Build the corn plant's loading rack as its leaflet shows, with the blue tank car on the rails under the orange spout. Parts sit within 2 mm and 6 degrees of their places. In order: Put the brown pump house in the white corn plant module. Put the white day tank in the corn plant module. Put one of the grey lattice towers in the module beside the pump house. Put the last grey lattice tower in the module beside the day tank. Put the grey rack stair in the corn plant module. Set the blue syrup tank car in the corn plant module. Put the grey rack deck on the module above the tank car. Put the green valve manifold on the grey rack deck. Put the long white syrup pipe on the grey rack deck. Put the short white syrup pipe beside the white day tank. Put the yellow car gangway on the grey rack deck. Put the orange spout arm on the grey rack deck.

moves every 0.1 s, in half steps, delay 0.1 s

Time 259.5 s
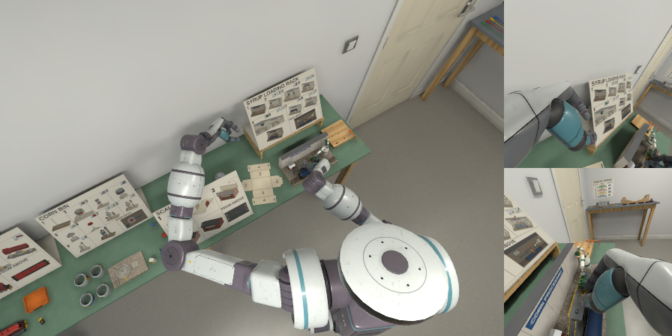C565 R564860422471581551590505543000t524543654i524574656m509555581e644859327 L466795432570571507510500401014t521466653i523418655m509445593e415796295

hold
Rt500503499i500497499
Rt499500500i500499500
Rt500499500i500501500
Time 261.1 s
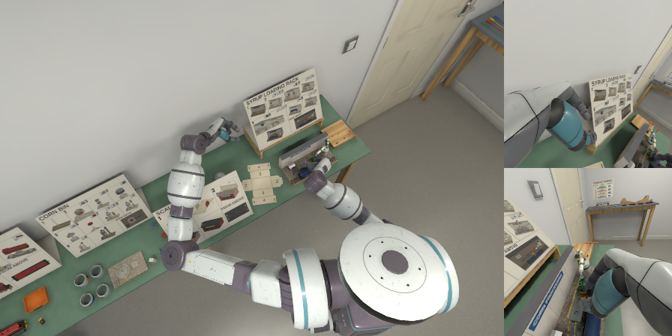C565 R565854421471581551590505543009t522537653i523579655m509554591e644858329 L466795432570571507510500401014t521466653i523418655m509445593e415796295

R513472473e508500498
R511484474e510502493
hold
R501498497
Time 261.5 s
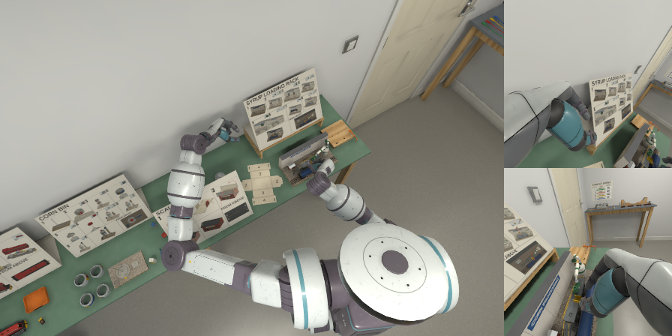C565 R567850416471581551590505543009t522537653i523579655m509554592e646858328 L466795432570571507510500401014t521466653i523418655m509445593e415796295

hold
hold
hold
hold
R516486500501492502500
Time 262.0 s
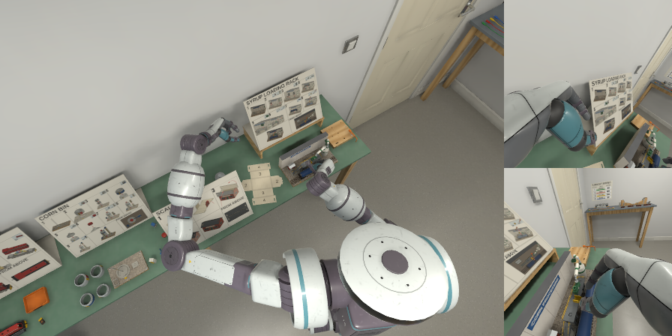C565 R567850417471581551590505543009t522537653i523579655m509554592e646858328 L466795432570571507510500401014t521466653i523418655m509445593e415796295

R536470503503484501500
R560450506503474501500
R576438507504468503500e610468498
R589430509505462502500e630458493
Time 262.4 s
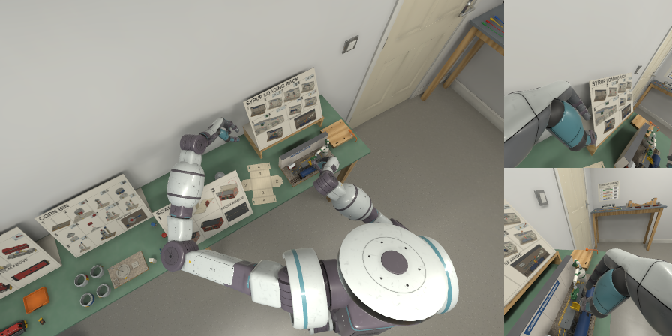C565 R573845417466581548585505552009t522537653i523579655m509554592e655856328 L466795432570571507510500401014t521466653i523418655m509445593e415796295

R592426510505460502500e637448488
R592426510505460502500e637442481
R590424511506460503500e636432474
R592434510506458503500e636426461
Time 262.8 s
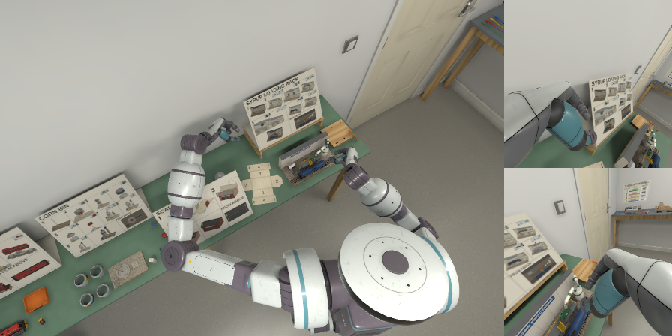C565 R590830419453579540569504573009t522537653i523579655m509554592e681846326 L466794432570571507510500401014t521466653i523418655m509445593e415796295

R592440510505458504500e633418451
R593456512505458504500e625414442
R591468513505460504500e616412437
R591482513503460505500e605410434
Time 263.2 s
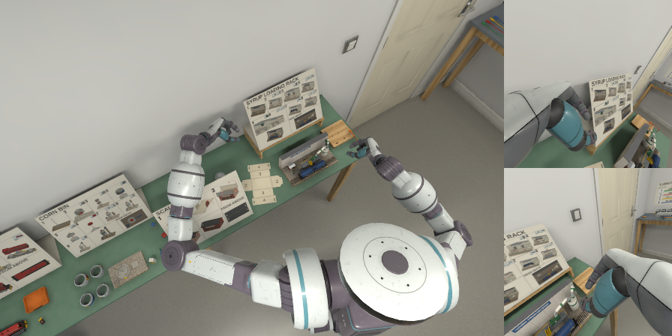C565 R608818421441576527545503589009t522537653i523579655m509554592e707830318 L466794432570571508510500401014t521466653i523418655m509445593e415796295

R592486514504460507500
R593490516504460507500
R593494516504460507500
R588492516503462505500e544436472
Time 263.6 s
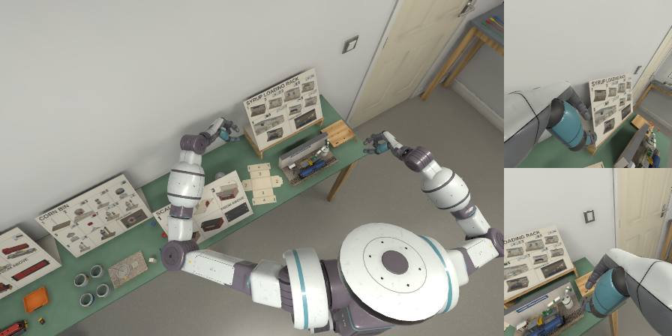C565 R626815423434574510518502598009t522537653i523579655m509554592e726812306 L466795432570571507510500401014t521466653i523418655m509445593e415796295

R579492516503466505500
R561496513501474506500
R543496509502482504500
R521500505
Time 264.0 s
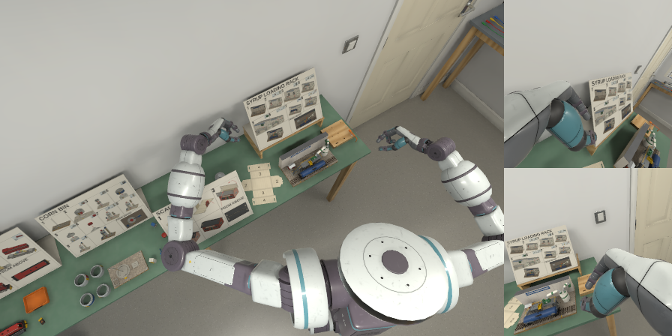C565 R641813425430571495494500600009t522537653i523579655m509554592e733802302 L466795432570571507510500401014t521466653i523418655m509445593e415796295

hold
R500500500
hold
B501500500
R500500500 B508500504
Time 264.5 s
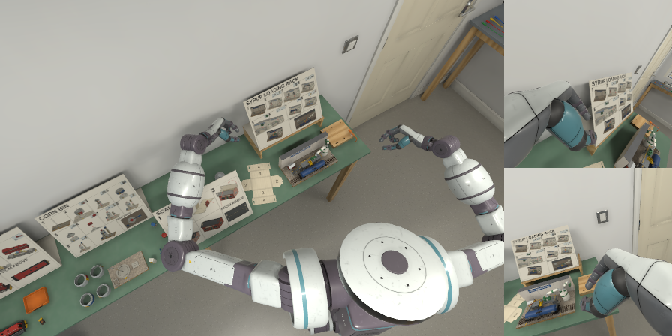C565 R644813425430571493490500599009t522537653i523579655m509554592e733802303 L466795432570571507510500401014t521466653i523418655m509445593e415796295

B518501508
B524501511
B518501507
hold
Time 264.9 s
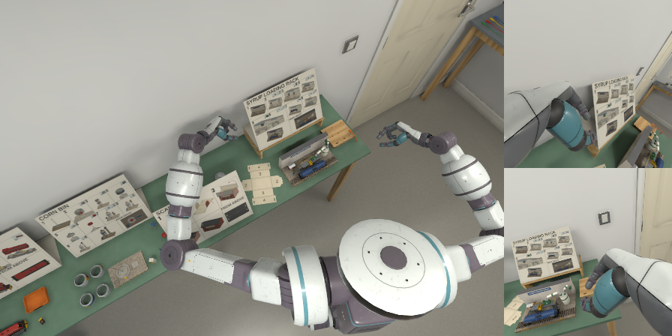C565 R639813434430571492488500599009t522537653i523579655m509554592e731802314 L461795436570571509513500401014t521466653i523418655m509445593e413796299

hold
hold
hold
hold
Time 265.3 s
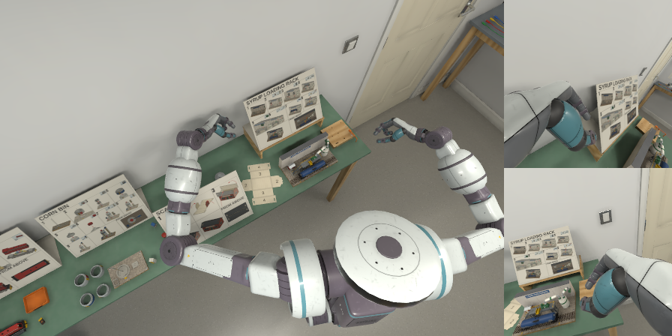C565 R639812434430571491487500599009t522537653i523579655m509554592e730802314 L461794436570571509512500401014t521466653i523418655m509445593e413796299

hold
hold
hold
hold
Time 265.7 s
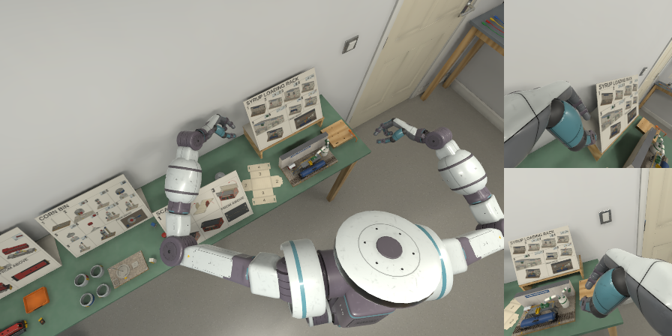C565 R639813435430571491488500599009t522537653i523579655m509554592e730802314 L461795438570571509512500401014t521466653i523418655m509445593e413796299

hold
R504502503 L520502507501504502500
R506504506 L543506516502508504500
L571506523502512508500
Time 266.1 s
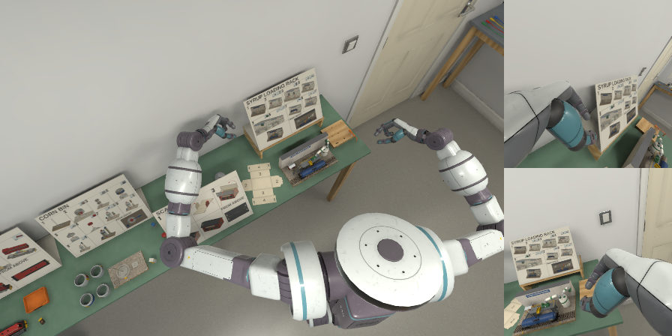C565 R639813434430571491488500599009t522537653i523579655m509554592e731802313 L462794437570571509512501401014t521466653i523418655m509445593e414797299

L592506528504516512500
L606504529505520513500
R502500499 L612506531507520512500
L612506531507520512500
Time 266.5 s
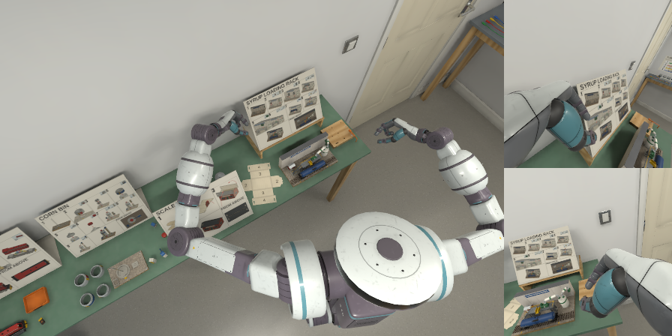C565 R640813435430571491487500599009t522537653i523579655m509554592e730802314 L479796442565576503501503400014t521466653i523418655m509445593e419800311

L612508531506520511500
L612506531504520512500
L612506531505520513500
L613506532507520512500e554498575
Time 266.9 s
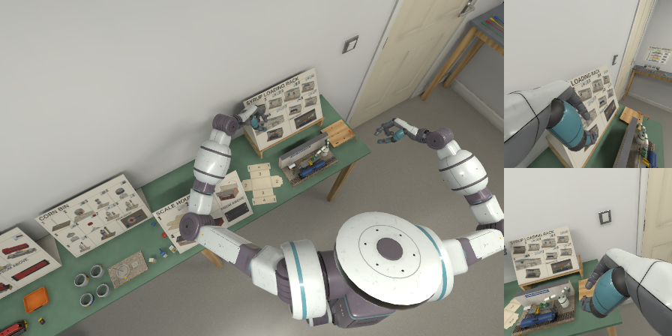C565 R640813435430571491487500599009t522537653i523579655m509554592e731802313 L502798448559581496486506401014t521466653i523418655m509445593e429804327

L613508532507520512500
L612508531507518512500
L612510531507518512500
L609520530506520511500
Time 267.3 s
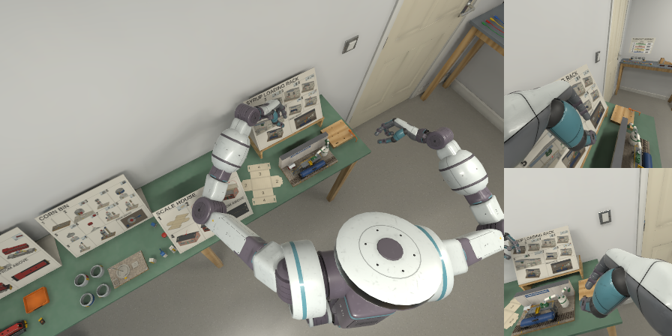C565 R640813435430571491487500599009t522537653i523579655m509554592e731802313 L524800455550586492471508405014t521466653i523418655m509445593e441803342

L606528529507520510500
L603542526509518509500
L598550527509516509500
L595558524510516506500
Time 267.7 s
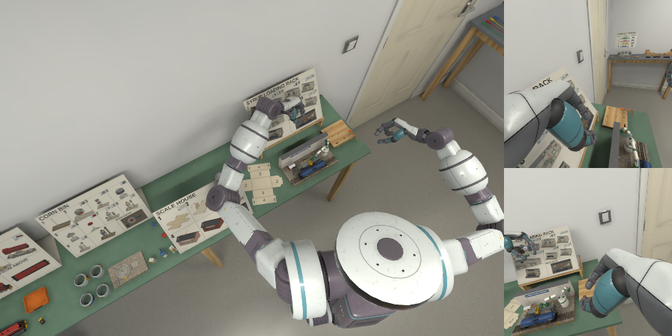C565 R640813435430571491487500599009t522537653i523579655m509554592e731802313 L546806461543590489458509410014t521466653i523418655m509445593e456804355

L593560525510516506500e562514530
L592564523510516506500
L593562525510516506500
L592564523510516506500
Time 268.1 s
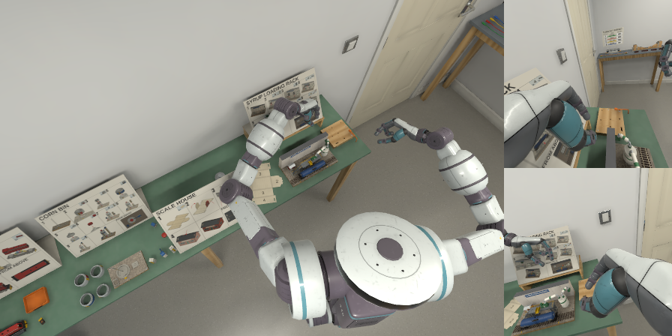C565 R640813435430571491487500599009t522537653i523579655m509554592e731802313 L565818466537592490446512416014t521466653i523418655m509445593e469807362

L592564523511516508500
L592564523511516508500
L593564525510516506500
L591564526512516505500
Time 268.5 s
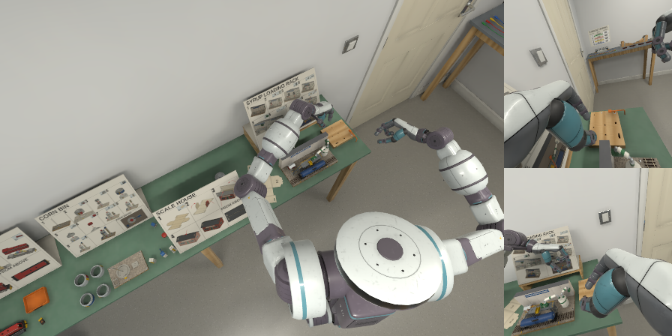C565 R640813435430571491487500599009t522537653i523579655m509554592e731802313 L584831472531595492436514424014t521466653i523418655m509445593e485809368

L590564524512516505500
L590564524510514506500e588494521
L592562523510514506500
L587558523510514506500
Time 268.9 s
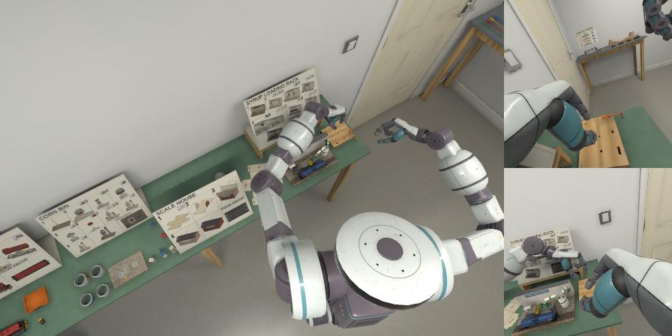C565 R640813435430571491487500599009t522537653i523579655m509554592e731802313 L602845477526596494427516433014t521466653i523418655m509445593e504809373

L580556518510514506500e583472519
L560544515509510504500e556462520
L537526514506506503500e536466517
L515514508e520484507
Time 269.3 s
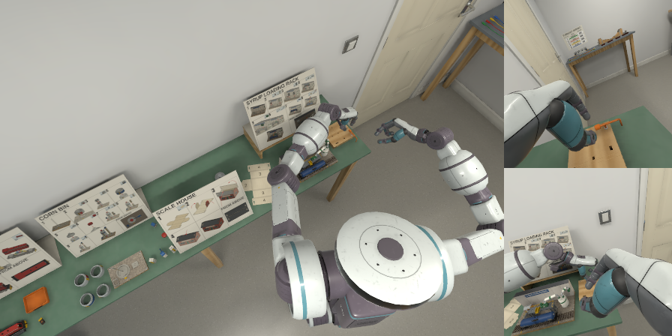C565 R640813435430571491488500599009t522537653i523579655m509554592e731802313 L619856481521598498420516443014t521466653i523418655m509445593e523802377

hold
L498498501502500499500
hold
hold
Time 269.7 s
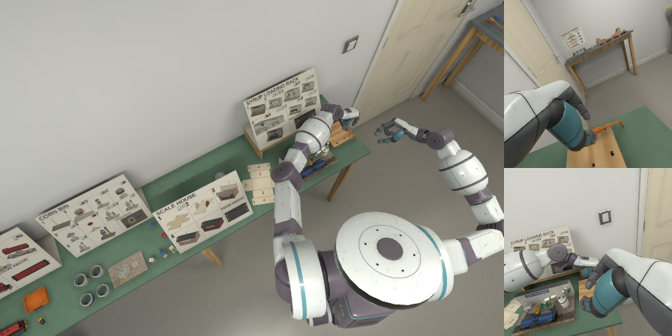C565 R640813435430571491488500599009t522537653i523579655m509554592e731802313 L620857482521598498419516443014t521466653i523418655m509445593e524802378

hold
hold
hold
L503516501e503496501
L506530499e506494503
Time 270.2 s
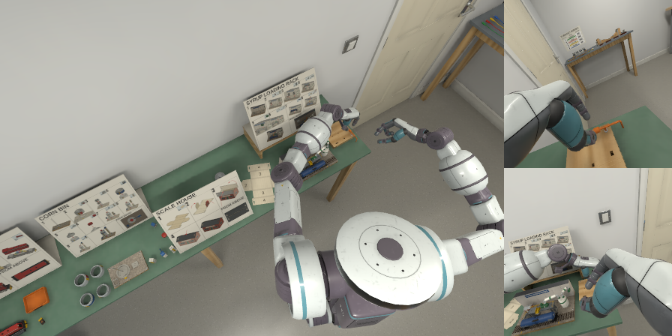C565 R640813435430571491488500599009t522537653i523579655m509554592e731802313 L621857482521598498419517443014t521466653i523418655m509445593e524802378

L508536498e508496502
L507530501e509498500
L505528502e512498501
L503524501e511498499
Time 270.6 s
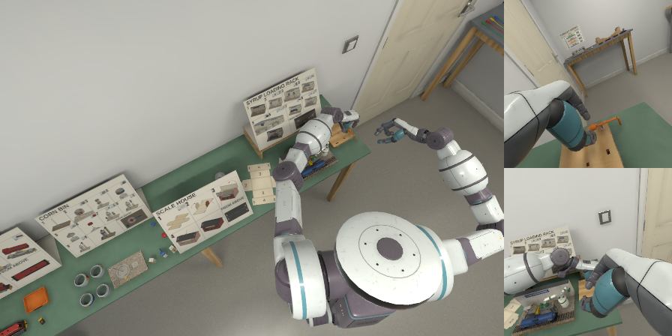C565 R640813435430571491488500599009t522537653i523579655m509554592e731802313 L622864482521598498419516443014t521466653i523418655m509445593e525801378

L502516499
hold
L502502499
hold
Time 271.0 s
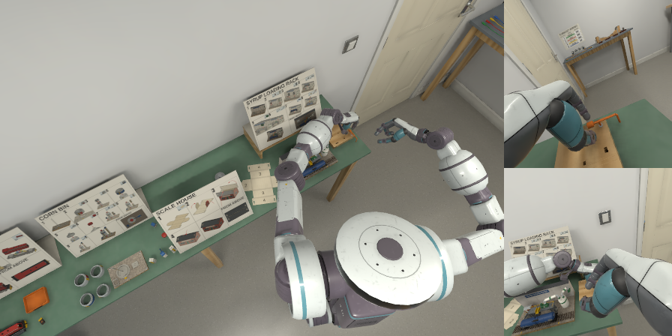C565 R640813435430571491488500599009t522537653i523579655m509554592e731802313 L622867482521598498419517443014t521466653i523418655m509445593e527801378

hold
Lt500495500i501505500
Lt500494500i501506500
Lt500494500i501506500
Lt500495500i501506500
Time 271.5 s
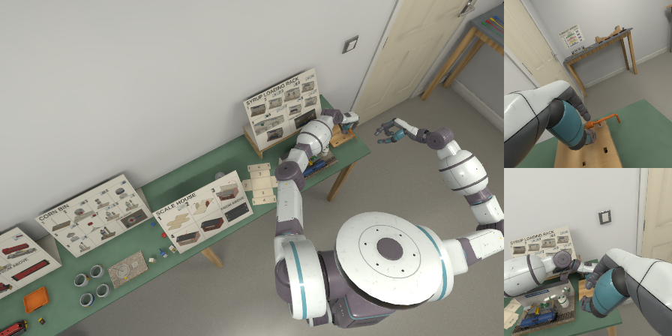C565 R640813435430571491488500599009t522537653i523579655m509554592e731802313 L623867482521598498419516443009t521463653i524421655m509445593e527801378

Lt500495500i501506500
Lt500495500i501506500
Lt500499499i500502499
Lt500496498i500506498m500500499
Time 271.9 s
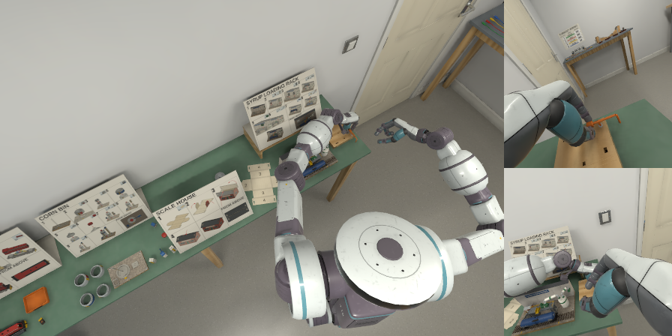C565 R640813435430571491488500599009t522537653i523579655m509554592e731802313 L622867482521598498419517443001t521458654i524427656m509445593e527801378

Lt501491497i501510496m500501496
Lt501488496i502512496
Lt501488497m500500496
Lm500500496
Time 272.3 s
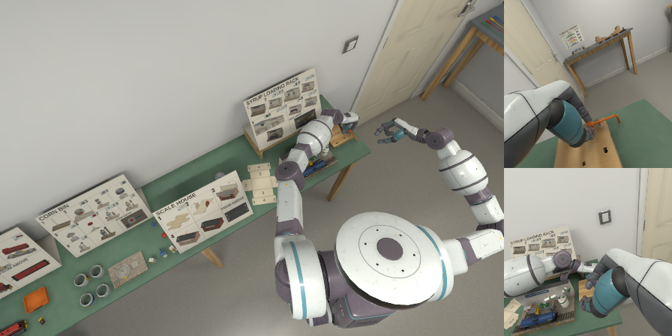C565 R640813435430571491488500599009t522537653i523579655m509554592e731802313 L623867482521598498419517443000t521458653i524429655m509446590e527801378

Lm500500496
Lm500500496
Lm500500496
L500492500
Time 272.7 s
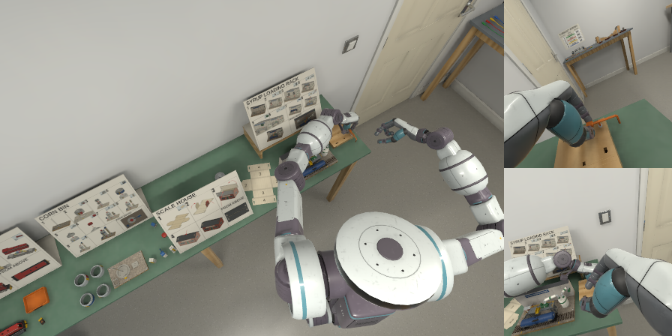C565 R640813435430571491488500599009t522537653i523579655m509554592e731802313 L623867482521598498419517443000t521457653i524429655m509446585e527801378

L500480500m500500496e486484508
L497468499e478478510
L491462496
L483454489t502489497m500499498
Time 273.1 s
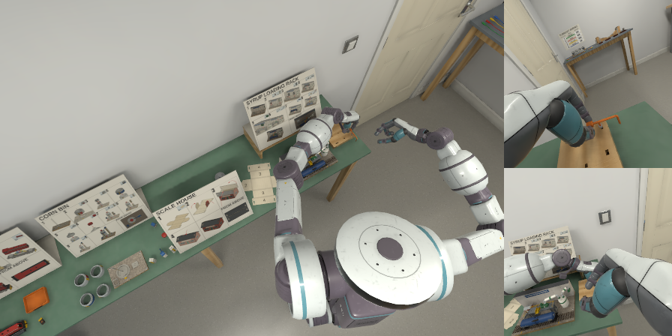C565 R640813435430571491488500599009t522537653i523579655m509554592e731802313 L622863482521598499419517443000t521457653i524429655m509446581e525798379

L470446478
L458432468498500501500
L448422462
L442418456497500499500e398468496
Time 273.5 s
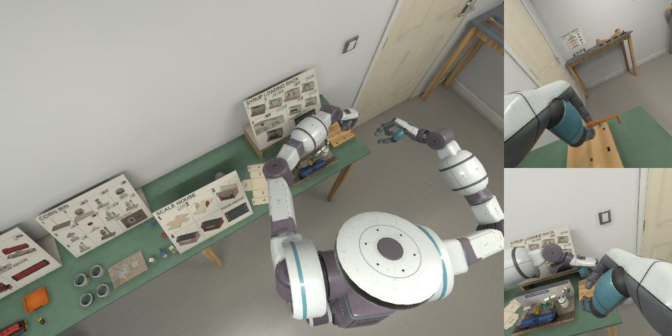C565 R640813435430571491488500599009t522537653i523579655m509554592e731802313 L617853478521598499419516443000t521457653i525429655m509445579e511796380

L437428450e395470491
L428442446496500500500
L420462441
L416480436
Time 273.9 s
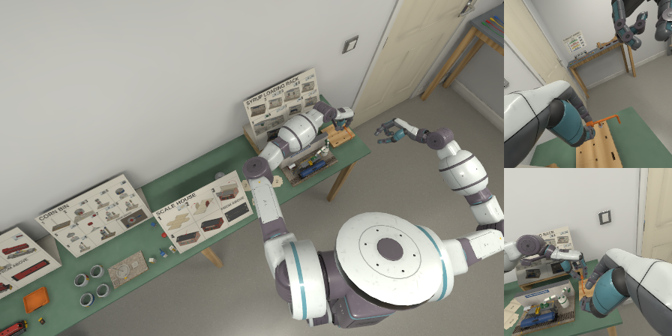C565 R640813435430571491488500599009t522537653i523579655m509554592e731802313 L605838468520598499420516442000t521457653i525429655m509445579e490790378

L412496434496502500500
L411508432e402504453
L412512434
L412510434496500500500
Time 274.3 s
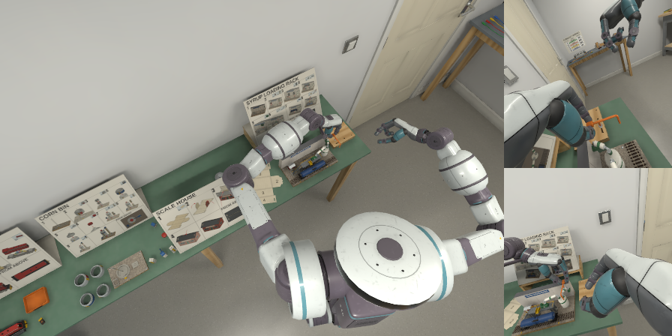C565 R640813435430571491488500599009t522537653i523579655m509554592e731802313 L587836454520598497420515442000t521457653i525429655m509445579e468791369

L412512434
L414520442
L422530456e436504448
L438538474
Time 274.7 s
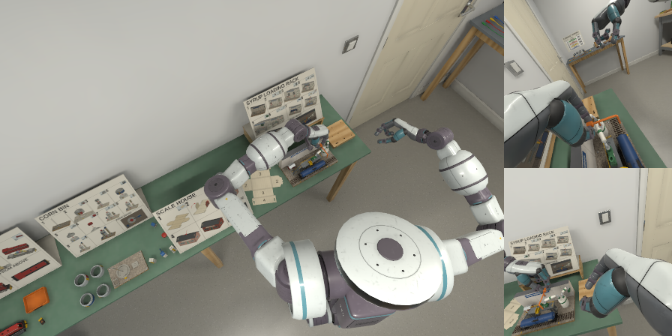C565 R640813435430571491488500599009t522537653i523579655m509554592e731802313 L570838441520598497420515442000t521457653i525429655m509445579e450792357

L460536492
L479528502
L492516502496500502500
hold
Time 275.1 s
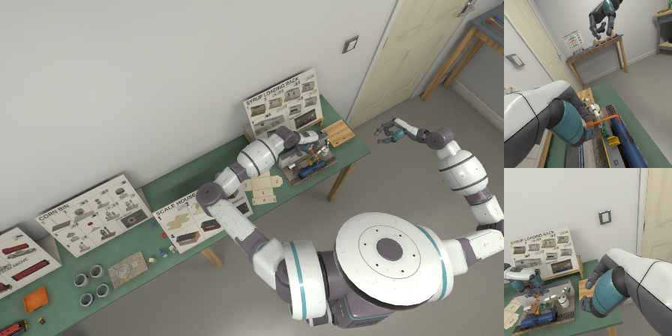C565 R640813435430571491488500599009t522537653i523579655m509554592e731802313 L560845438520598496420514442000t521457653i525429655m509445579e444794351

L500498500
hold
hold
hold
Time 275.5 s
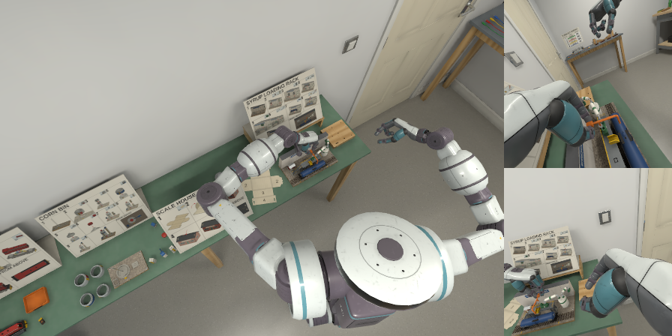C565 R640813435430571491488500599009t522537653i523579655m509554592e731802313 L560845438520598495420513442000t521457653i525429655m509445579e444794351

L504506498502500499500
L505512497503500501500
L505510497
hold
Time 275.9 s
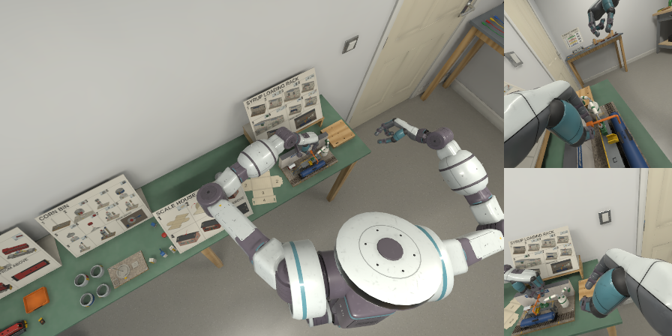C565 R640813435430571491488500599009t522537653i523579655m509554592e731802313 L561847438519598496420513442000t521457653i525429655m509445579e445795351

hold
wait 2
L500502500
hold
L500504500
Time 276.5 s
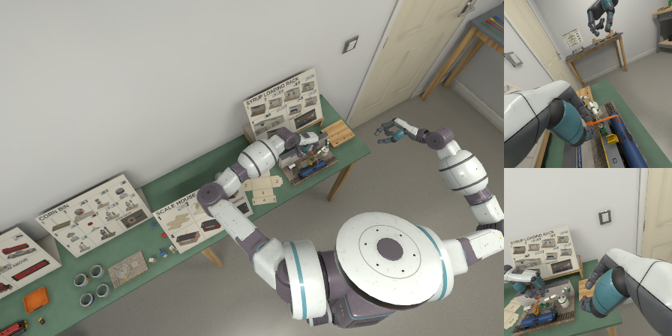C565 R640813435430571491488500599009t522537653i523579655m509554592e731802313 L561847438519598496420513442000t521457653i525429655m509445579e445795351

L500506500
L500508500
L500506500
hold
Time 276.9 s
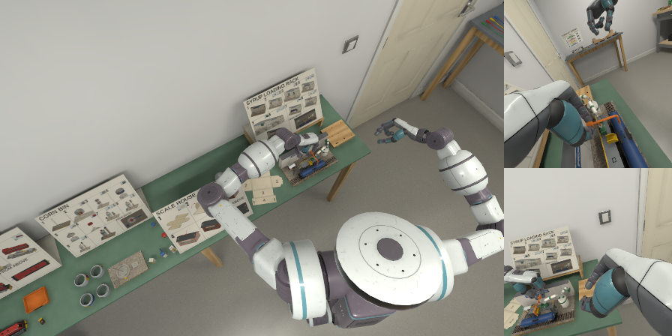C565 R640813435430571491488500599009t522537653i523579655m509554592e731802313 L561848438519598496420513442000t521457653i525429655m509445579e445795351

L500502500
hold
L500502500
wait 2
L500502500
L500504500
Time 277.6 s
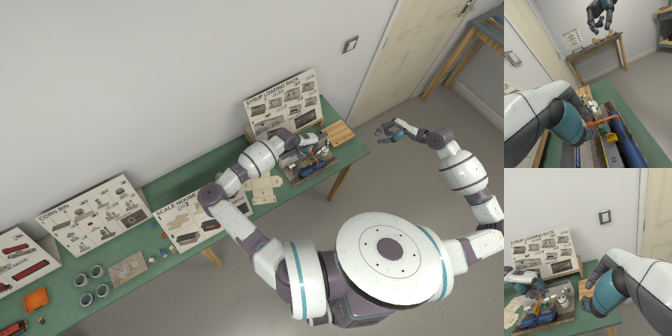C565 R640813435430571491488500599009t522537653i523579655m509554592e731802313 L561849438519598496420513442000t521457653i525429655m509445579e445796350

L500506500
hold
L500504500
hold
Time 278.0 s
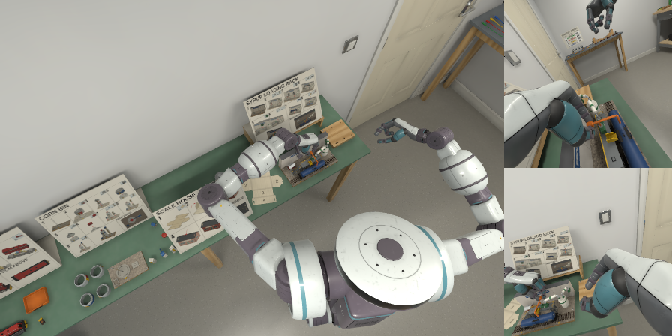C565 R640813435430571491488500599009t522537653i523579655m509554592e731802313 L561850438519598496420513442000t521457653i525429655m509445579e445796350

hold
hold
Lt502491498i501507498
Lt500497499i500503499
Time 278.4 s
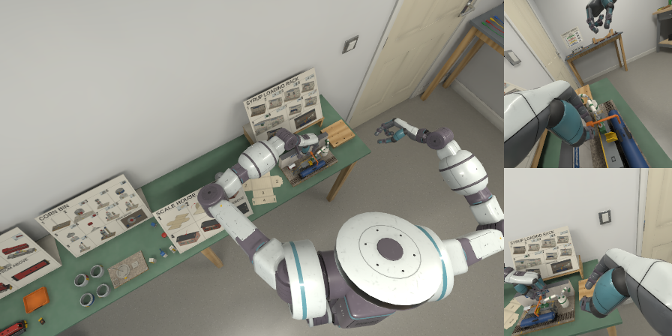C565 R640813435430571491488500599009t522537653i523579655m509554592e731802313 L561850438519598496420513442000t521457653i525429655m509445579e445796350

Lt500501500i500499500
hold
Lt500501500
Lt500501500i500499500
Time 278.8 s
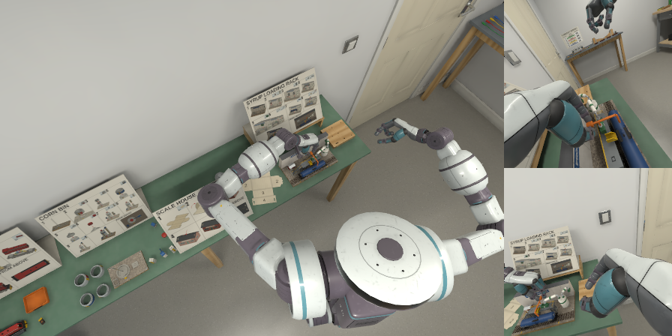C565 R640813435430571491488500599009t522537653i523579655m509554592e731802313 L561850438519598496420513442003t521459653i524427655m509445579e445796350

Lt500503500i499497500
Lt500504500i499496500
Lt500503500m500500502
Li500497500
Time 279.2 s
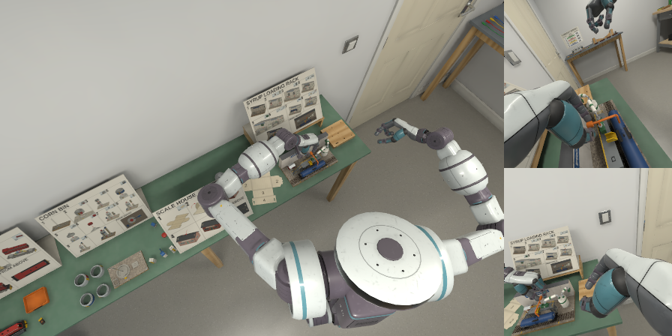C565 R640813435430571491488500599009t522537653i523579655m509554592e731802313 L561850438519598496420513442007t521462653i524425655m509445579e445796350

Lm500501509
Li500499500m500501506
Lm500501509
L502500504m500500507
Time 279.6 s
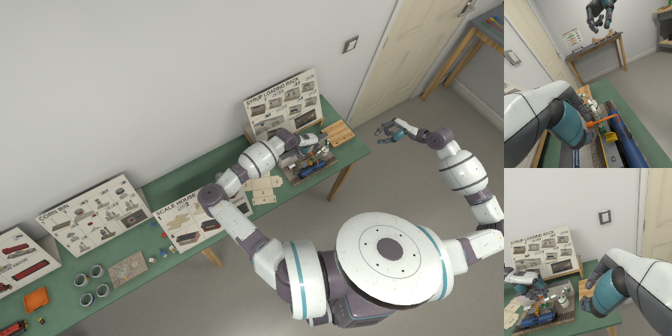C565 R640813435430571491488500599009t522537653i523579655m509554592e731802313 L561850438519598496420513442009t521463653i524422655m509446586e445796350

L505500504
L506500506
L506500506
L506498506
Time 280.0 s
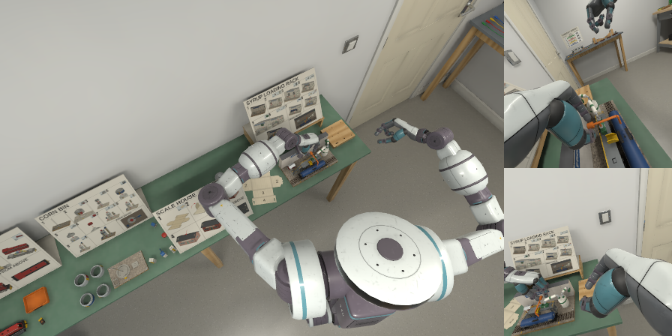C565 R640813435430571491488500599009t522537653i523579655m509554592e731802313 L562850438519598496420513442009t521463653i524422655m509446592e446796351

L506498506
L506500506
L506500506
hold
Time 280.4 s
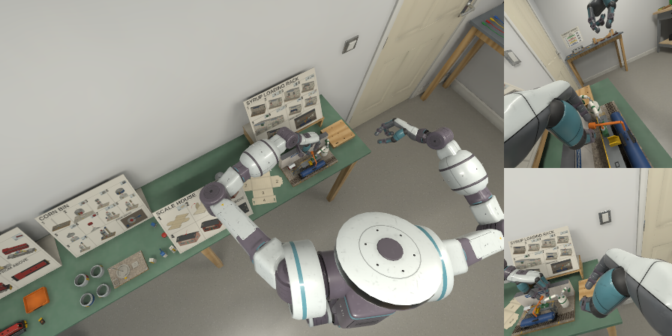C565 R640813435430571491488500599009t522537653i523579655m509554592e731802313 L563850440519598496420513442009t521463653i524422655m509446593e447796352

hold
hold
hold
hold
L501500502
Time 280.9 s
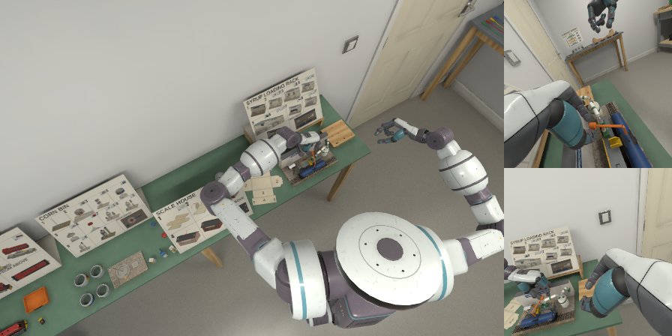C565 R640813435430571491488500599009t522537653i523579655m509554592e731802313 L563850440519598496420513442009t521463653i524422655m509446593e448796352

L502500504
L502500504
hold
hold
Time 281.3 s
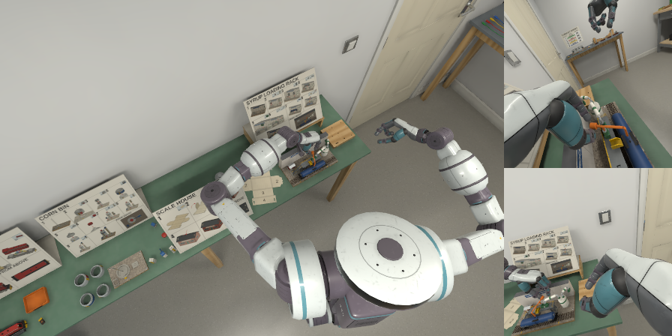C565 R640813435430571491488500599009t522537653i523579655m509554592e731802313 L563850441519598496420513442009t521463653i524422655m509446593e448796353

hold
hold
L503500501
hold
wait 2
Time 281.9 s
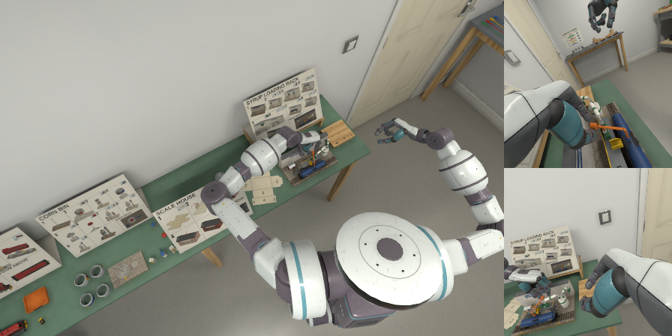C565 R640813435430571491488500599009t522537653i523579655m509554592e731802313 L564850441519598496420513442009t521463653i524422655m509446593e448796353

hold
L497492499
L495484498
L495474498
L495468498
